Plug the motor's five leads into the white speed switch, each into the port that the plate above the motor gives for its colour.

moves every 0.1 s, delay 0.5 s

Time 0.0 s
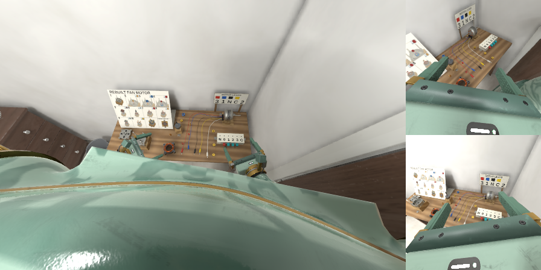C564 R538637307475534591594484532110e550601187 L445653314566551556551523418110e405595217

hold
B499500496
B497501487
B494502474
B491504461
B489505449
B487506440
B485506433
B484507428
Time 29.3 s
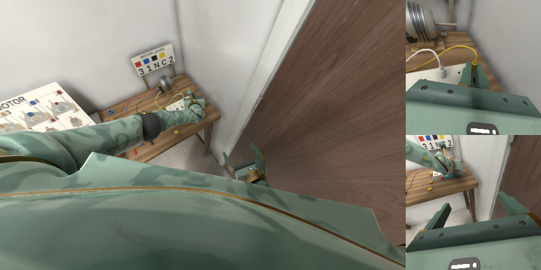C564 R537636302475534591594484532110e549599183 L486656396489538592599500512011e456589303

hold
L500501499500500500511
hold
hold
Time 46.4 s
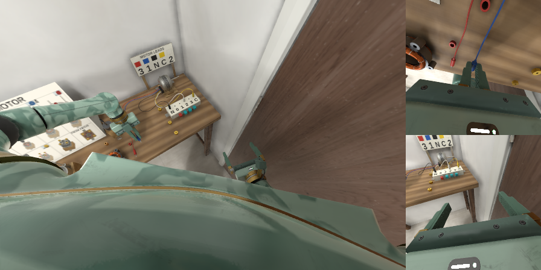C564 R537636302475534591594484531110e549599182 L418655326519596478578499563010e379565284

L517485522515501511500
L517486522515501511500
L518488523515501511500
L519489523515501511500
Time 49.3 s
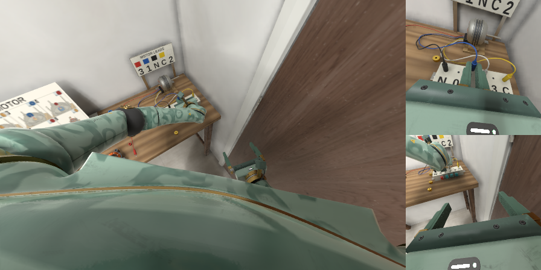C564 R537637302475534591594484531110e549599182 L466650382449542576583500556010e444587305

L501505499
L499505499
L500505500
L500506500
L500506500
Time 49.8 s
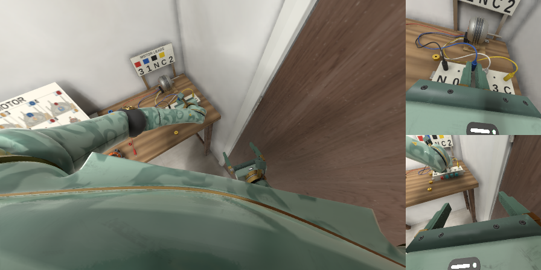C564 R537637302475534591594484532110e549599182 L466652382449542575583500556010e446588305

L500505500
hold
hold
L500507500
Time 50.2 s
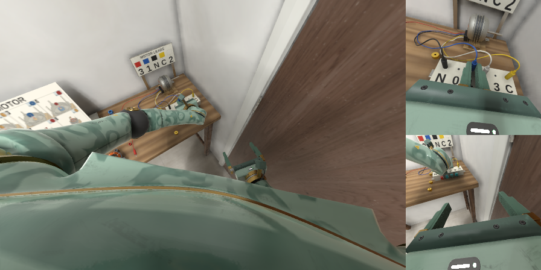C564 R537637302475534591594484531110e549599183 L466654382449541576583500556010e448589304

L500510500
L500513499
L500515499
L500513499
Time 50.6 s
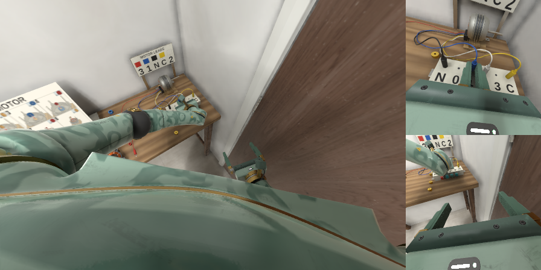C564 R537637302475534591594484531110e549599183 L466654382449540576583500556010e449589304

L500514499
hold
L500513499
L500508499
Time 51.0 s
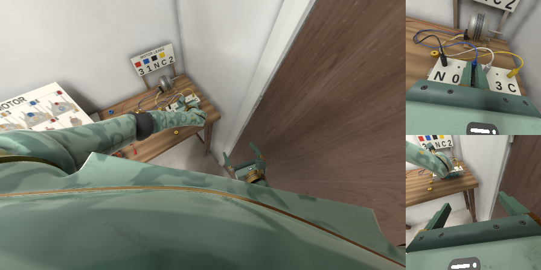C564 R537637302475534591594484531110e549599183 L466656382448538576583500556010e453589303

L500503500
L500500500
L500498500
hold
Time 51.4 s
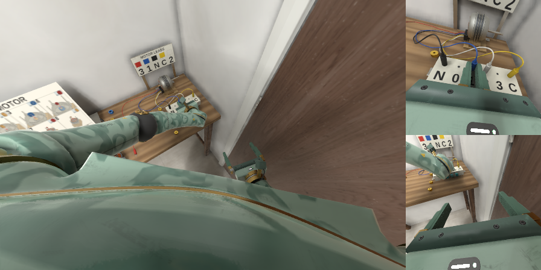C564 R537637303475534591594484531110e549599183 L466656383448537577583500556010e454590303

hold
L500499500501500500512
L500500500
hold
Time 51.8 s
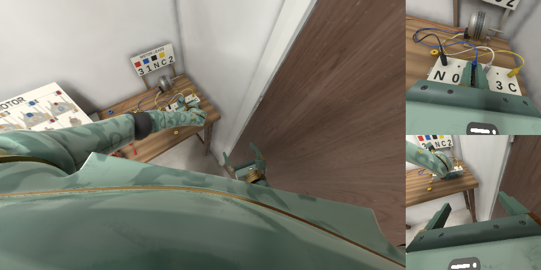C564 R537637302475534591594484532110e549599182 L466656381449542575583500556010e450589303

L501500498
L502496493499500499500e489498504
L502492485497500498500
L497488475492500495500
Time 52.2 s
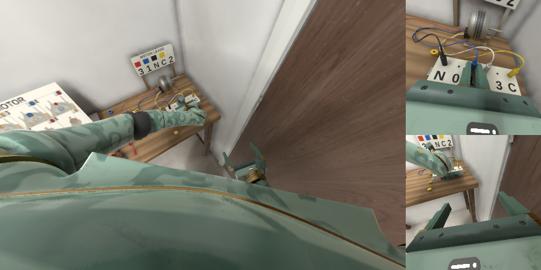C564 R537637302475534591594484531110e549599182 L466656382449541576583500556022e450589303

L491486468487501493500
L484487467485501491500
L480490468484501491500
L478492471484501491500
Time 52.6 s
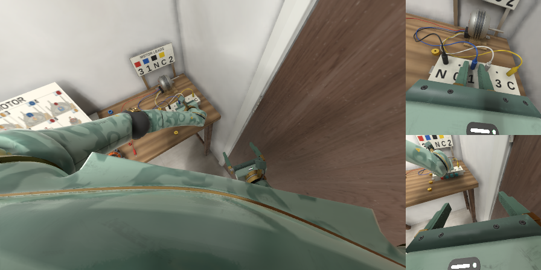C564 R537636302475534591594484532110e548599182 L467654378450544575583500555022e445589304

L477495472484500491500
L477496473484500491500e460483494
L476496474483501491500
L476497475483501491500
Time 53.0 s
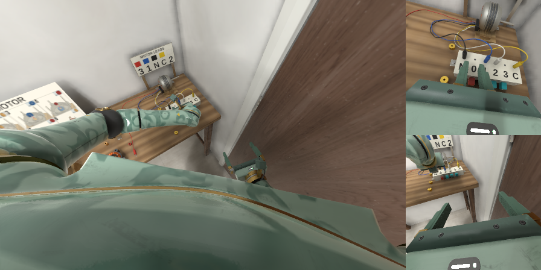C564 R537636302475534591594484532110e549599182 L462649365458564565584501554022e423587303

L476498476484501490500
L476499476484500490500
L475500476484500491500
L475500476483501491500
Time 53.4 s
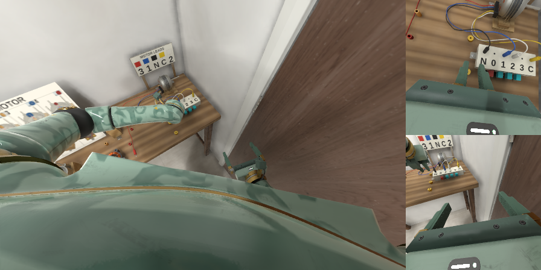C564 R537636302475534591594484532110e549599182 L452647353469582548585502552022e405580300

L475501476483501490500
L475501477484501490500
L474502477484501491500
L474502477484501491500
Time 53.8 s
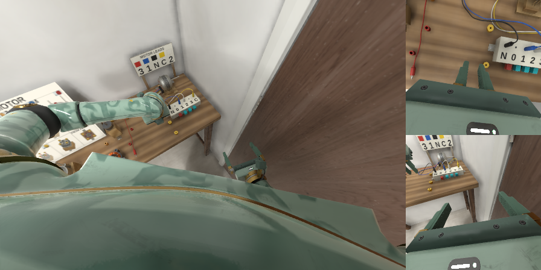C564 R537636302475534591594484532110e549599182 L441647343482595527586502551022e391572295

L474503476484501490500
L474505476484501490500
L474507475484501491500
L473510474484501491500
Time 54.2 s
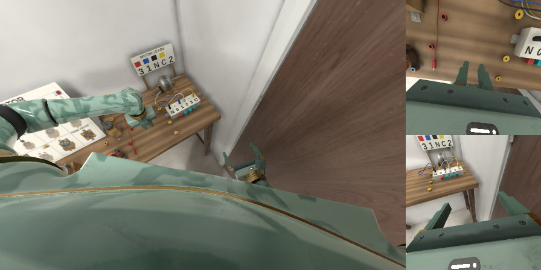C564 R537636302475534591594484532110e549599182 L431647333496600504587502549022e382564288

L475513474485501491500
L482517478489500494500
L489518484493500497500
L495511491
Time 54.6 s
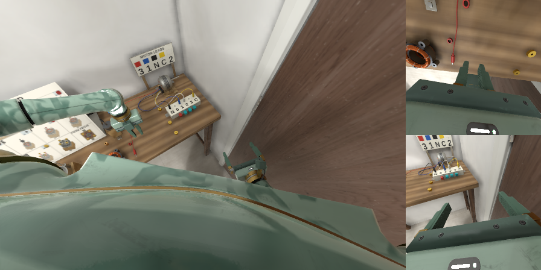C564 R537636302475534591594484532110e549599182 L419650322510597480588500547022e377559283

hold
L500500500500500500500
hold
hold
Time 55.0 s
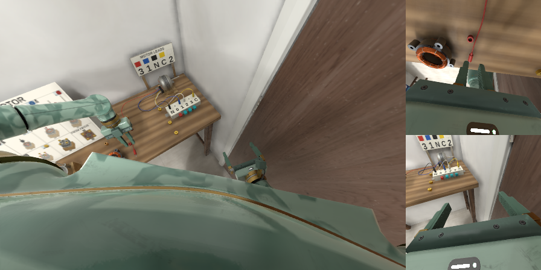C564 R537636302475534591594484532110e549599182 L411656313520591464588500547022e377561282

L503510495
L506519491
L506519491
L504514494
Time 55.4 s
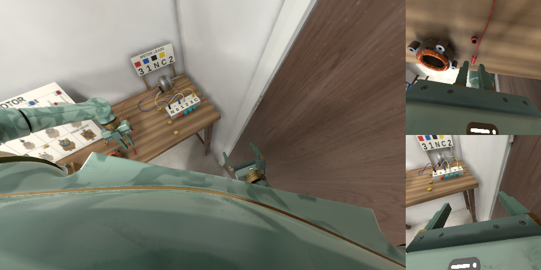C564 R537636302475534591594484531110e549599182 L411657312520591463588500547022e377562281

L502509496
L501505497
L501502499
hold
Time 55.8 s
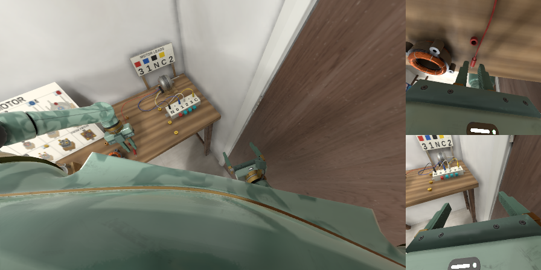C564 R537636302475534591594484532110e549599182 L412664309520591463588500547022e378565281

L500500500
L500500500500500500478
hold
hold
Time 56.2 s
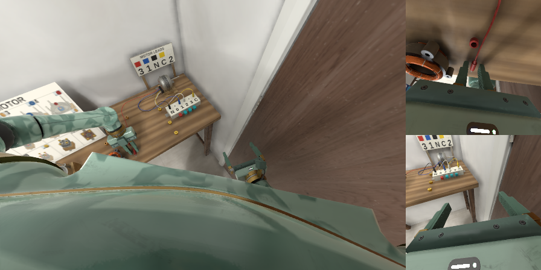C564 R537636302475534591594484532110e549599182 L413666308520591463588500547022e379567281

hold
hold
hold
L498492502502500501500
L495484505504501502500
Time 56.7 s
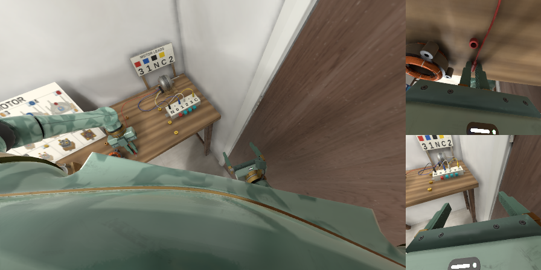C564 R537636302475534591594484532110e549599182 L413667308520591463588500547010e379567281

L491475508506501503500
L489467511508501504500
L487459515511501504500
L485453519514501505500
L485451521515501506500
L488451524516501507500
